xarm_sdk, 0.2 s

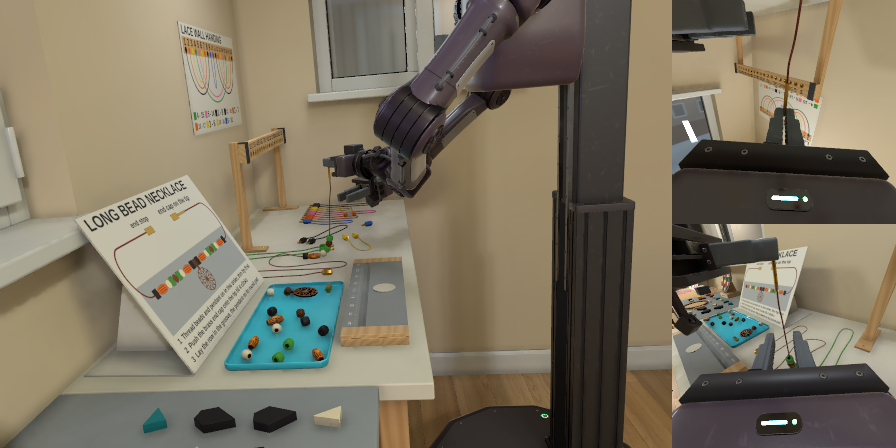R 426 -212 149, 70 70 -12, 71 -71 0, 25. L 457 -168 250, 71 -71 0, 71 71 1, 3. Base. Camera 305 1141 417, 11 -96 -24, -99 -9 -8
right.set_servo_cartesian([425.6, -212.3, 149.4, -177.9, -82.9, 42.8])
right.set_gripper_position(192)
left.set_servo_cartesian([456.9, -168.5, 250.4, 125.0, 89.6, 80.1])
left.set_gripper_position(26)
base.move(0.0, 0.0, 0.0)

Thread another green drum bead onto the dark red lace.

right.set_servo_cartesian([432.4, -201.3, 193.2, -153.9, -89.2, 18.9])
left.set_servo_cartesian([457.1, -168.4, 250.4, 128.7, 89.6, 83.9])
left.set_gripper_position(0)
base.move(-0.2, 0.2, 0.0)
